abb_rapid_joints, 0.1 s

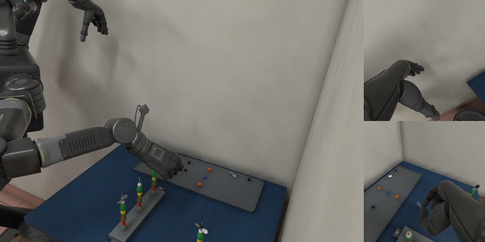R joints 99 115 -95 120 -116 51 -105, 362 -548 144, 37 28 -89, 60 -80 0, 0, tips 18 36 106, 19 54 108, 7 44 67, -10 42 60, -22 40 54. L joints 161 -10 -92 72 119 -115 105, 298 -96 469, 1 10 -99, -85 -52 -6, 96, tips 15 12 123, 21 -106 124, 4 -106 125, -13 -107 122, -28 -104 102. Torso joints 243. Base. Camera -30 -1172 693, 50 74 -45, 84 -54 6
T_ROB_R: MoveAbsJ [99.4,115.1,-94.5,119.8,-115.6,51.2,-104.8], vmax, fine, tool0;
T_ROB_R: g_MoveTo 0.0;
T_ROB_R: Set_thumb [17.6,36.0,105.9];
T_ROB_R: Set_index [18.9,53.6,107.8];
T_ROB_R: Set_middle [6.6,44.1,67.2];
T_ROB_R: Set_ring [-10.1,41.7,60.2];
T_ROB_R: Set_little [-21.8,40.1,54.3];
T_ROB_L: MoveAbsJ [160.5,-10.5,-92.3,72.3,118.6,-114.9,104.7], vmax, fine, tool0;
T_ROB_L: g_MoveTo 96.0;
T_ROB_L: Set_thumb [15.0,12.0,123.1];
T_ROB_L: Set_index [21.1,-105.7,124.2];
T_ROB_L: Set_middle [4.0,-106.2,125.3];
T_ROB_L: Set_ring [-12.5,-106.9,121.5];
T_ROB_L: Set_little [-28.1,-104.4,102.2];
Set_torso [243.1];
Set_base [0.0,0.0,0.0];

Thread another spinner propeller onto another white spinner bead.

T_ROB_R: MoveAbsJ [99.3,125.6,-89.1,122.8,-100.9,51.2,-123.6], vmax, fine, tool0;
T_ROB_R: g_MoveTo 0.3;
T_ROB_R: Set_thumb [17.7,38.6,104.7];
T_ROB_R: Set_index [19.6,51.8,106.0];
T_ROB_R: Set_middle [6.5,44.3,67.8];
T_ROB_R: Set_ring [-10.2,41.8,60.1];
T_ROB_R: Set_little [-21.0,40.1,55.0];
T_ROB_L: MoveAbsJ [160.7,-10.5,-92.2,72.0,118.6,-115.1,104.5], vmax, fine, tool0;
Set_torso [241.8];
Set_base [0.1,0.0,0.0];
